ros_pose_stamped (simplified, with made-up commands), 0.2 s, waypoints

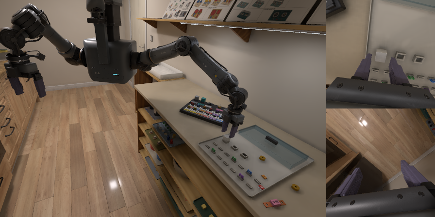R 566 -113 279, 0 0 -100, 0 100 0, 94. L 376 772 67, 0 0 -100, 83 56 0, 44. Base. Camera 1123 503 572, -88 -9 -47, -13 99 5
right_pose: {position: {x: 0.5657, y: -0.1131, z: 0.2795}, orientation: {x: 0.000, y: 1.000, z: 0.000, w: 0.000}}
right_gripper: {position: 0.0940}
left_pose: {position: {x: 0.3761, y: 0.7723, z: 0.0665}, orientation: {x: -0.471, y: -0.882, z: 0.000, w: 0.001}}
left_gripper: {position: 0.0438}
base: {forward: 0.0000, left: 0.0000, turn_left: 0.000}

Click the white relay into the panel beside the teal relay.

left_pose: {position: {x: 0.3752, y: 0.7726, z: 0.0538}, orientation: {x: -0.470, y: -0.883, z: 0.000, w: 0.001}}
